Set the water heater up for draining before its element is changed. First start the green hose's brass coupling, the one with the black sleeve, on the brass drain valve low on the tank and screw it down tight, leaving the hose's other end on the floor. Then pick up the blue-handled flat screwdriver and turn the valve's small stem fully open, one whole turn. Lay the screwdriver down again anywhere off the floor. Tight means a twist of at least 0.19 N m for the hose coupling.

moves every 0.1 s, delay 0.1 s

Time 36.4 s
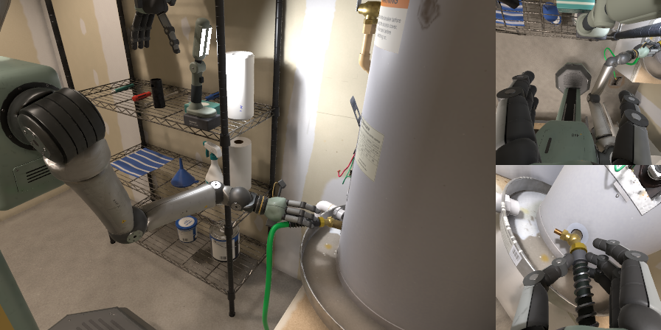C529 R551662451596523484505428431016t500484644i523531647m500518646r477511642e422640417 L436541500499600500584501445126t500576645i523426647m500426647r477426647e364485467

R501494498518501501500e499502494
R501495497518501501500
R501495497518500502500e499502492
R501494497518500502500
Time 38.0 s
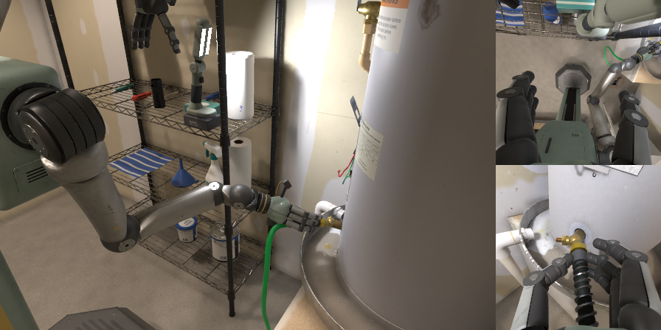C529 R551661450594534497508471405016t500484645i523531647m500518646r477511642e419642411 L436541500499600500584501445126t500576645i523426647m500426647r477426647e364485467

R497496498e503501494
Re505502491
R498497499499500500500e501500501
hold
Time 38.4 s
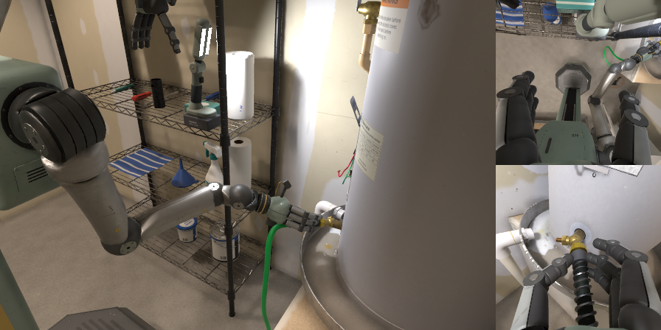C529 R551661450594534497508471405016t500484645i523531647m500518646r477511642e421642409 L436541500499600500584501445126t500576645i523426647m500426647r477426647e364485467

hold
hold
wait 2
R498498499501500499500t500520491m500473487r500496498
Rt500511496m500487495r500497499
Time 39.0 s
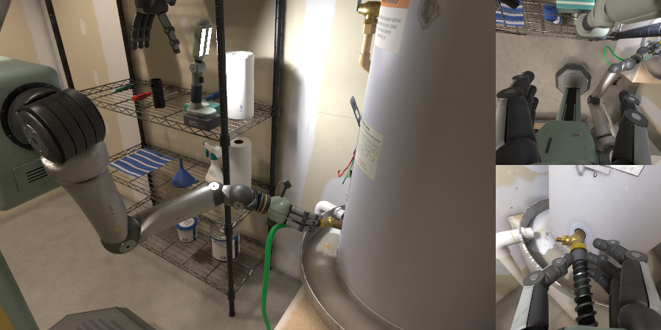C529 R551661450594535497508470405016t500484645i523531647m500518647r477511642e420642410 L436541500499600500584501445126t500576645i523426647m500426647r477426647e364485467

Rt500499500m500499500r500499500
Ri500501500m500501500r500499500
Rr500499500
Rt500500499i500502500r500499500
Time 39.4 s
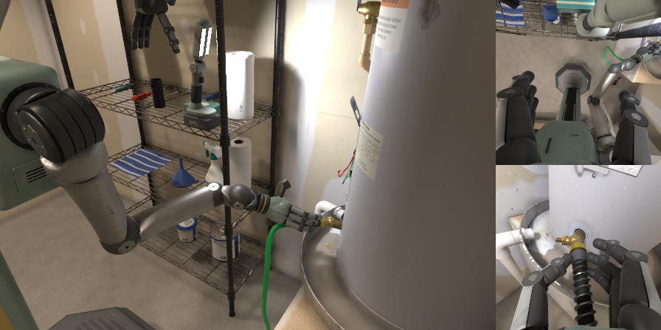C529 R551661450594534498508471405020t500481645i523531647m500520647r477512642e420642410 L436541500499600500584501445126t500576645i523426647m500426647r477426647e364485467

Rt500499500i500503500m500502500r500507504
Rt500490499i500506500m500507499r500546508
Rt500485499i500509500m500511499r500580494
Rt500484500i500511500m500512500r500566492
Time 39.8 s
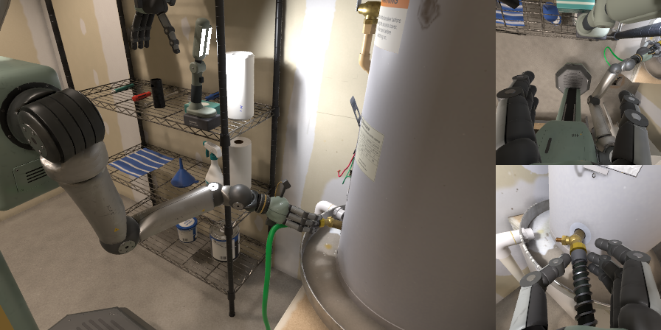C529 R551661450594534498508471405028t500477645i523535647m500523646r477535651e420642410 L436541500499600500584501445126t500576645i523426647m500426647r477426647e364485467

Rt500486500i500512500m500512500r500544483
Rt500488500i500512500m500511500
Rt500488500i500512500m500512500r500512492
Rt500488500i500512500m500512500r500510492
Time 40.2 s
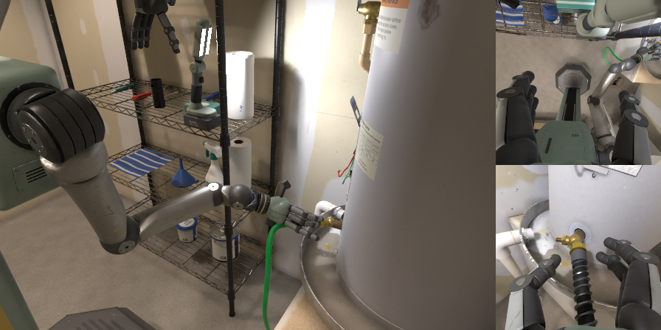C529 R551661450594534498508471405058t500461645i523549647m500537646r477593637e420642410 L436541500499600500584501445126t500576645i523426647m500426647r477426647e364485467

Rt500488500i500512500m500512500r500508494
Rt500487500i500511500m500512500
Rt500488500i500511500m500512500
Rt500488500m500512500
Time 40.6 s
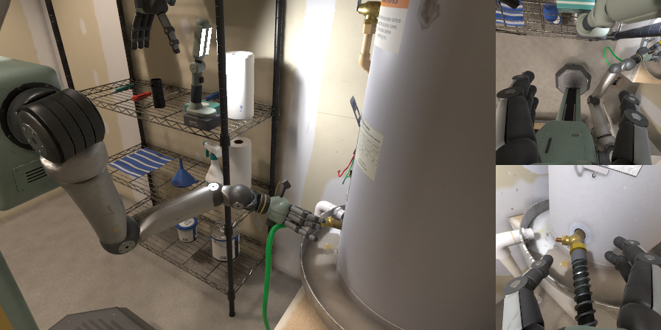C529 R551661450594534498508471405086t500448645i523563647m500552647r477603629e420642410 L436541500499600500584501445126t500576645i523426647m500426647r477426647e364485467

Rt500487500i500508500m500511500
Rt500488500m500511500
Rt500488500i500504500
Rt500491501m500506501
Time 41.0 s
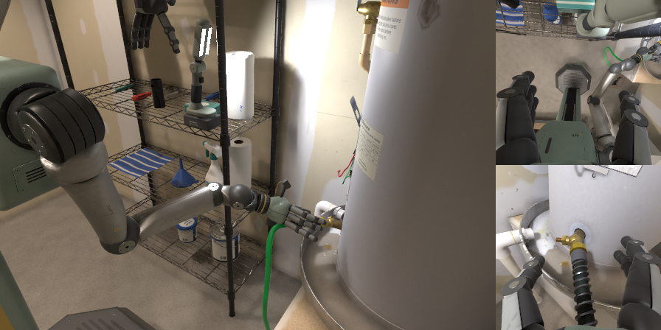C529 R551661450594534498508471405113t500434645i523573647m500566647r477603629e420642410 L436541500499600500584501445126t500576645i523426647m500426647r477426647e364485467

Rt500495501m500505501
Rm500506500
Rt500498499m500502499
R493496499t500504499i500496500m500496499e498500497
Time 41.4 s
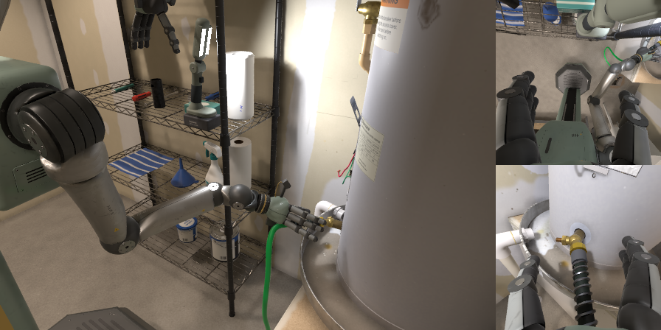C529 R551661450594534498508471405126t500428646i523574647m500573647r477603629e420642410 L436541500499600500584501445126t500576645i523426647m500426647r477426647e364485467

R482491498t500507499i500493500m500492500e494502490
R474489498501500501500t500510500i500490500m500490500e491504484
R472490497t500509500i500490500m500490500e492504483
R473494496504500504500t500508500i500490500m500489500e489503486
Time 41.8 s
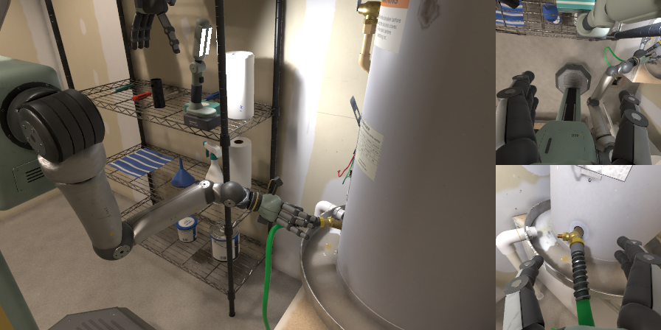C529 R543658449594535498508472404110t500435646i523565647m500563647r477603629e417643406 L436541500499600500584501445126t500576645i523426647m500426647r477426647e364485467

R475499496509500508500t500506499i500490499m500489499e488502488
R479504496512499510500t500505499i500490499m500489499e493502485
R484508495513499512500t500506500i500489500m500489500e496502485
R487511495514499513500t500507500i500489500m500489500e494501489
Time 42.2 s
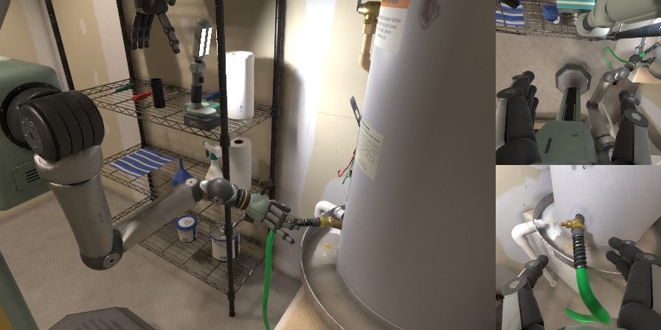C529 R533659447589546504512486402090t500443645i523552646m500550646r477603629e413644399 L436541500499600500584501445126t500576645i523426647m500426647r477426647e364485467

R489511495514499513500t500508499i500489500m500489500
R489512495514499512500t500509500i500488500m500488500
R489512495514499512500t500509500i500489500m500495500
R489516495513499511500t500509500i500495500m500495500e491500485
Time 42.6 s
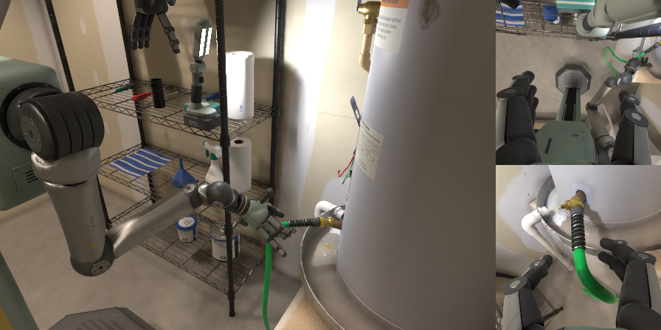C529 R529665446579559516513509401069t500451645i523539647m500537646r477603629e409645395 L436541500499600500584501445126t500576645i523426647m500426647r477426647e365485467

R491520494511499510500t500509500i500495500m500496500e495500479
R494524494508499507500t500509500e496500482
R496526495504499504500t500501500i500499500m500499500
R496527496502499502500t500509499i500492499m500492499r500499501
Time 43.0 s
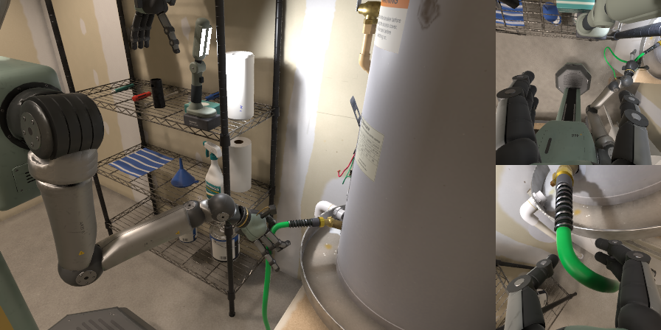C529 R525674444570566526512525404056t500460645i523534647m500533646r477603629e406644387 L436541500499600500584501445126t500576645i523426647m500426647r477426647e364485467

R498526497t500502500i500499500m500499500r500500499
R498527497t500505500m500501500
R497527497
R496526498i500502500r500504496
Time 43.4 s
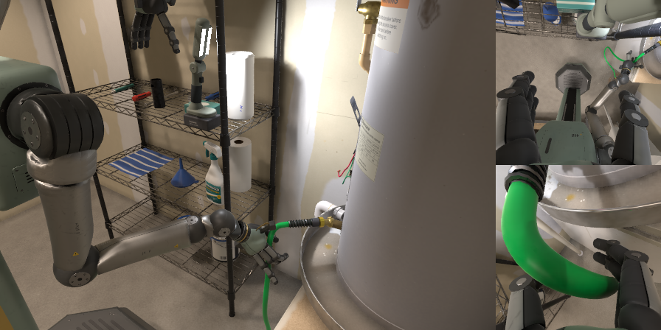C529 R525686442569567527512526404050t500464645i523532646m500532646r477600632e403644386 L436541500499600500584501445126t500576645i523426647m500426647r477426647e365485467

R495527499r500504496e500500497
R495520499e501500497
hold
hold
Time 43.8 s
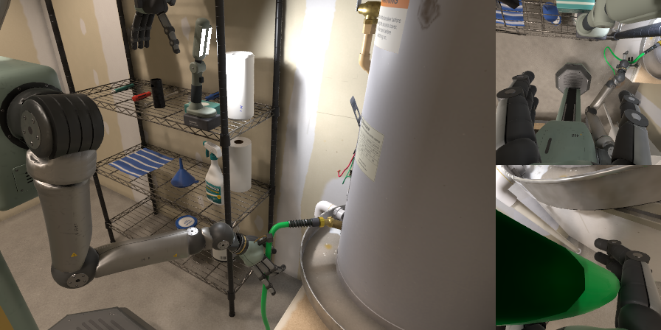C529 R523696442569567527512526404050t500465645i523533646m500533646r477599632e403644385 L436541500499600500584501445126t500576645i523426647m500426647r477426647e365485467

hold
R499499500
Rt500502500i500498500m500498500r500504497
Rt500505500i500495500m500495500
Rt500505500
Rt500505500i500495500m500495500
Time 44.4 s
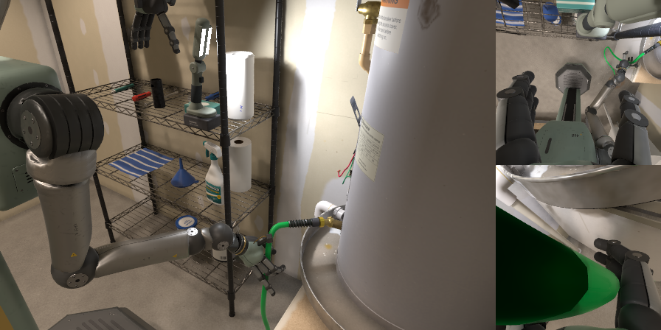C529 R523696442569567527512526404047t500467645i523532647m500532646r477601631e403644385 L436541500499600500584501445126t500576645i523426647m500426647r477426647e365485467

Rt500505500i500495500m500495500
Rt500505500i500495500
Rt500506500i500495500m500496500
Rt500506500i500495500m500496500
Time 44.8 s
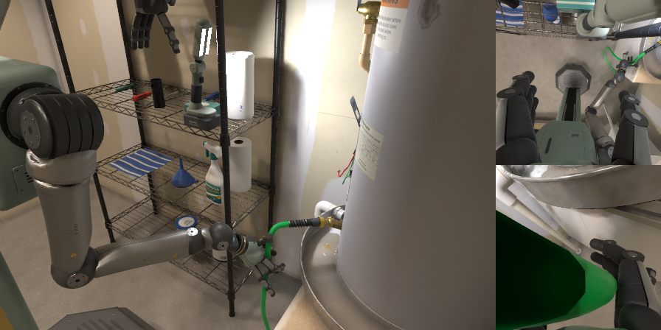C529 R523696442569567527512526404037t500472645i523526646m500527646r477603629e403644385 L436541500499600500584501445126t500576645i523426647m500426647r477426647e365485467

Rt500505500i500495500m500496500
Rt500505500i500495500m500496500
Rt500505500i500495500m500495500
Rt500505500i500495500
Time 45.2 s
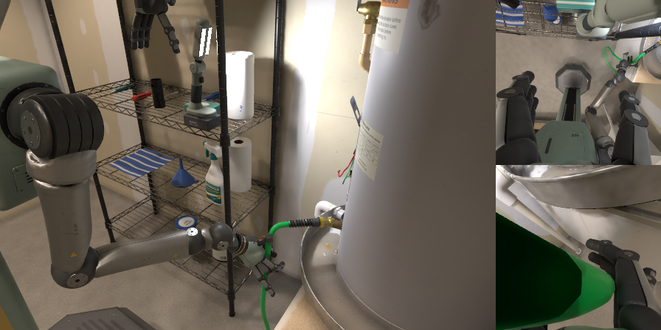C529 R523696442569567527513526404027t500478645i523520646m500523646r477603629e403644385 L436541500499600500584501445126t500576645i523426647m500426647r477426647e365485467

Rt500505500i500495500m500495500
Rt500505500i500495500m500495500
Rt500505500i500495500m500495500
Rt500505500i500495500m500495500
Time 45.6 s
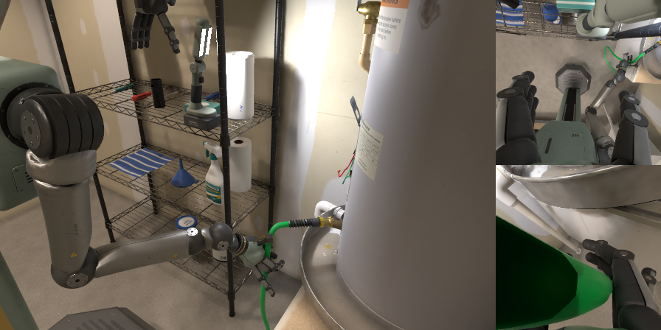C529 R523696442569567527513526404017t500483645i523514647m500518647r477603629e403644385 L436541500499600500584501445126t500576645i523426647m500426647r477426647e365485467

Rt500505500i500495500m500495500
Rt500505500i500495500m500495500
Rt500505500i500495500m500495500
Rt500505500i500495500m500495500
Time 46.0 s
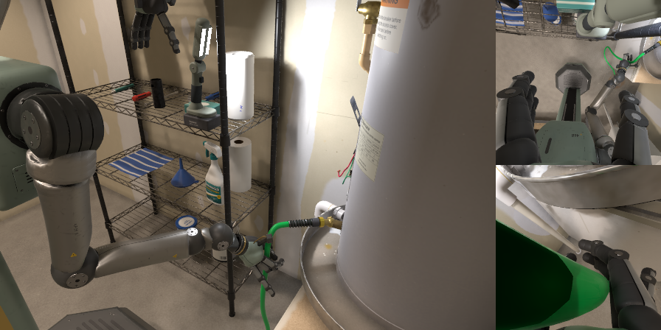C529 R523696442569567527513526404007t500489645i523509647m500514647r477603629e403644385 L436541500499600500584501445126t500576645i523426647m500426647r477426647e365485467

Rt500505500i500495500m500494500
Rt500505500i500495500m500494500
Rt500505500i500495500m500494500
Rt500505500m500493499
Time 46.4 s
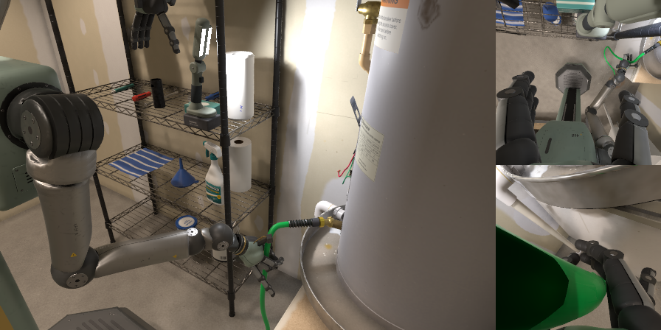C529 R523696442569566527513526404000t500494645i523503647m500509647r477603629e403644385 L436541500499600500584501445126t500576645i523426647m500426647r477426647e365485467

Rm500492499
Rt500503498m500495498
Rt500512494i500493496m500488494r500498502
Rt500522488i500485492m500480490r500495504
Rt500530480i500479487m500472485r500494505
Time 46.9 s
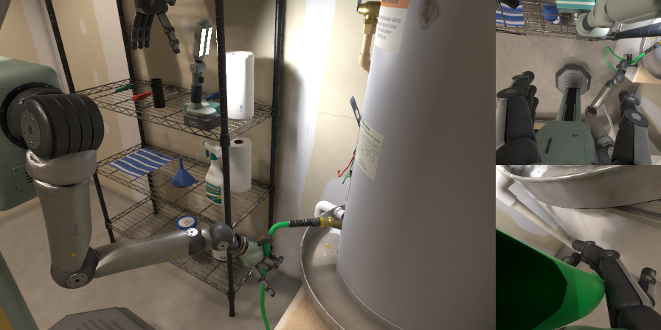C529 R523697442570566528513526404000t500496646i523499646m500509648r477602629e403644385 L436541500499600500584501445126t500576645i523426647m500426647r477426647e364485467

Rt500529479i500483489m500470484r500494505
Rt500527480i500490493m500469483r500494505
Rt500525482i500497499r500494505
Ri500500501r500493505
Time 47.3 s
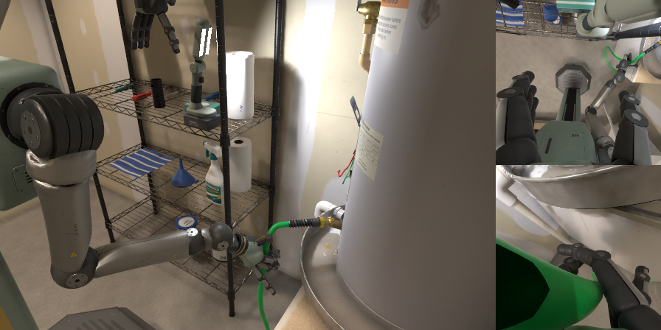C529 R523696442570566528513527404000t500502643i523480634m500512649r477596635e403644385 L436541500499600500584501445126t500576645i523426647m500426647r477426647e364485467

hold
hold
Ri500500499r500498501
Rr500497501
Rt500523483r500497502
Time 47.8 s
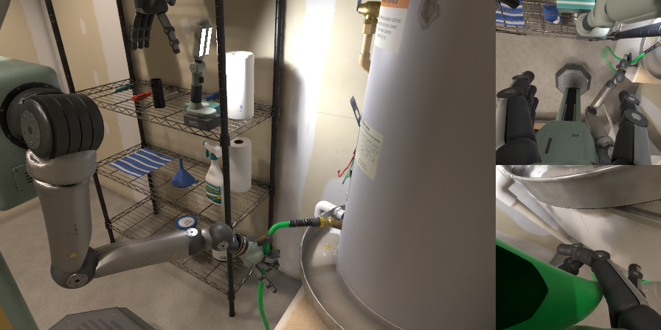C529 R523696442569566528513527404000t500503643i523480635m500512649r477588640e403644385 L436541500499600500584501445126t500576645i523426647m500426647r477426647e365485467

R491494505r500496502e499500495
R478489513r500495503e494498490
R476488521i500499500r500497501e498499492
R484490529r500498501e507501501
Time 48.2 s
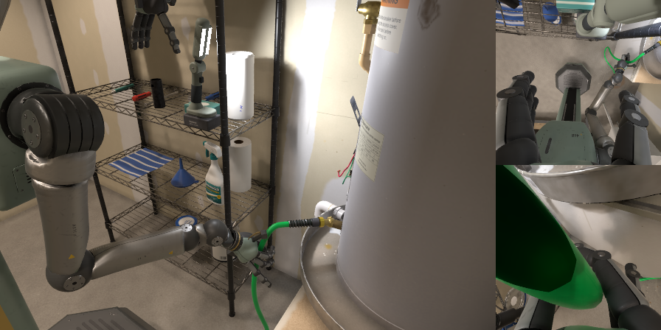C529 R518694445569567528513527404000t500503643i523481635m500512649r477583643e401644383 L436541500499600500584501445126t500576645i523426647m500426647r477426647e364485467

R491491534r500498501e511503514
R495488536r500497501e510502524
R496483534e510502525
R496477532e517502517
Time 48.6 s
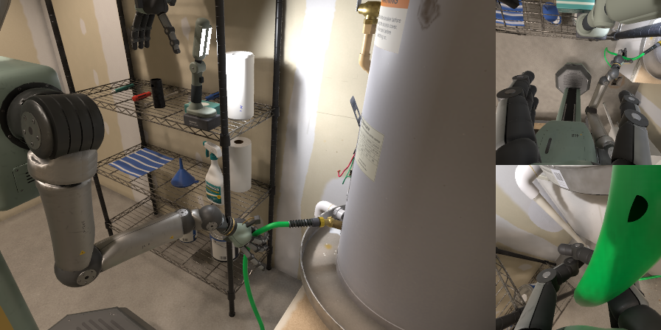C529 R514691459570566528513527405000t500503643i523481636m500512649r477580644e404644387 L436541500499600500584501445126t500576645i523426647m500426647r477426647e365485467

R494471526r500498501e518502513
R491466519e511500514
R489462513e504499516
R489459509e503499517
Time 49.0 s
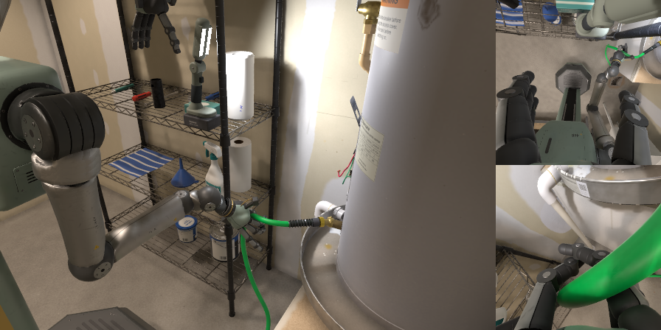C529 R513679468569567528513528405000t500503643i523482637m500512649r477578645e409645391 L436541500499600500584501445126t500576645i523426647m500426647r477426647e364485467

R491459503e505499515
R494458497i500495497e507499515
R496459490i500493496e509499513 L496499499
R498460485i500492495 L496499499
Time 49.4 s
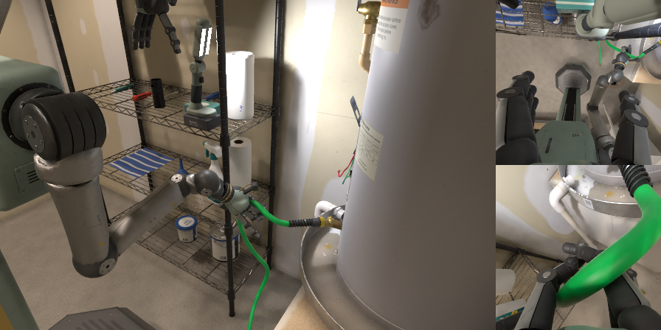C529 R512665466567568530512530405000t500503643i523487639m500512649r477578645e410645394 L437541500499600500584501445126t500576645i523426647m500426647r477426647e364485467

R498470489
R498479496
R497486500 L495499499
hold
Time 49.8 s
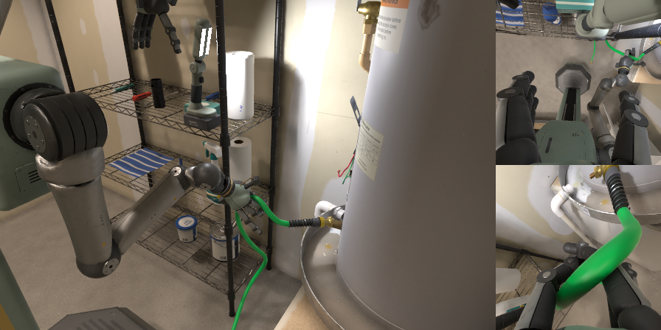C529 R512659462566568531512530406000t500503643i523488639m500512649r477578645e412645394 L437541500499600500584501445126t500576645i523426647m500426647r477426647e364484467

hold
hold
hold
hold
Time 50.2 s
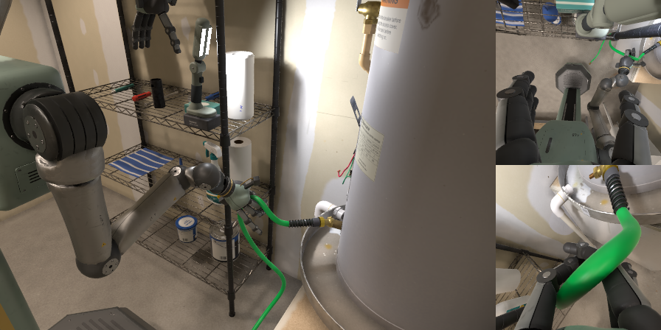C529 R512659462566568530512530406000t500503643i523488639m500512649r477578645e411645394 L437541500499600500584501445126t500576645i523426647m500426647r477426647e364484467

hold
hold
hold
hold
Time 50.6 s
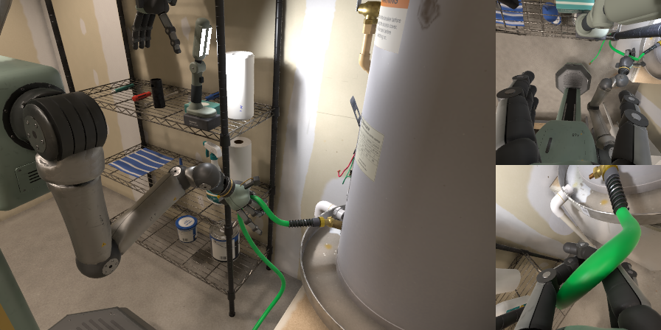C529 R512659462566568530512530405000t500503643i523488639m500512649r477578645e411645394 L437541500499600500584501445126t500576645i523426647m500426647r477426647e364484467

hold
hold
hold
hold
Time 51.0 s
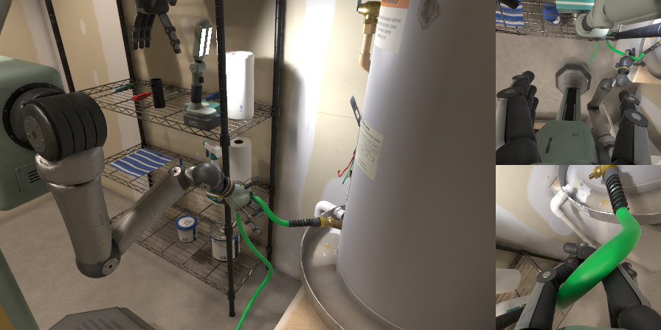C529 R512659462566568530512530405000t500503643i523488639m500512649r477578645e411645394 L437541500499600500584501445126t500576645i523426647m500426647r477426647e364484467

hold
hold
hold
hold
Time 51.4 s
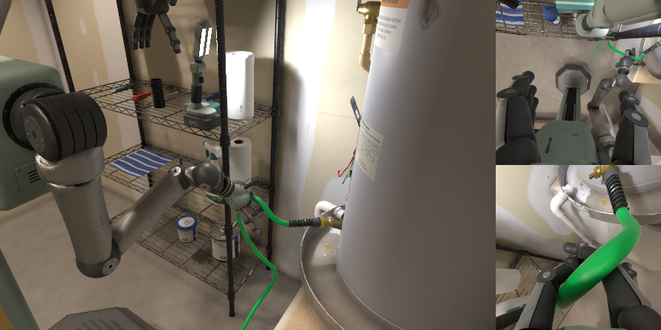C529 R512659462566568530512530405000t500503643i523488639m500512649r477578645e411645394 L437541500499600500584501445126t500576645i523426647m500426647r477426647e364484467

hold
hold
hold
hold
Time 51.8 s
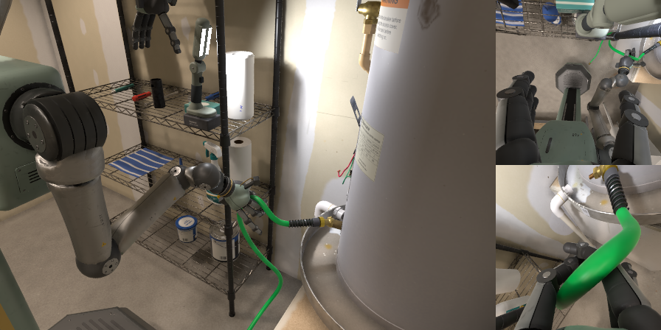C529 R512659462566568530512530405000t500503643i523488639m500512649r477578645e411645394 L437541500499600500584501445126t500576645i523426647m500426647r477426647e364484467

hold
hold
hold
hold
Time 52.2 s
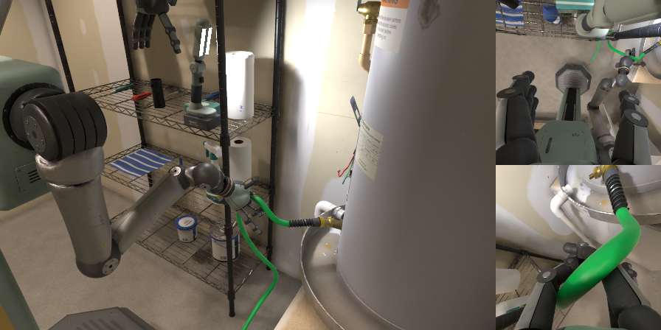C529 R512659462566568530512530405000t500503643i523488639m500512649r477578645e411645394 L437541500499600500584501445126t500576645i523426647m500426647r477426647e364484467

hold
hold
R499482490
R501477478
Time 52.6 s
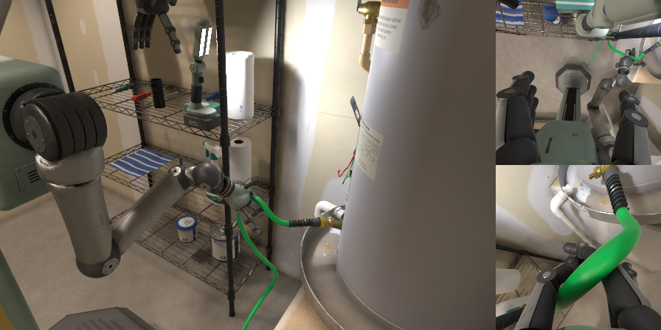C529 R512659462566568530512530405000t500503643i523488639m500512649r477578645e411645394 L437541500499600500584501445126t500576645i523426647m500426647r477426647e364484467

R502479472
R503484469
R504490467
R505494465
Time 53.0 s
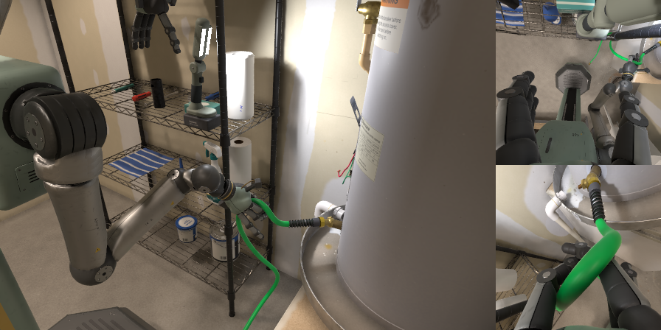C529 R513655452566569530513529405000t500503643i523486638m500512649r477578645e411645388 L436541500499600500584501446126t500576645i523426647m500426647r477426647e364484467

R506497463i500494497e490497472
R506499462i500496498
R506504462
R506507467
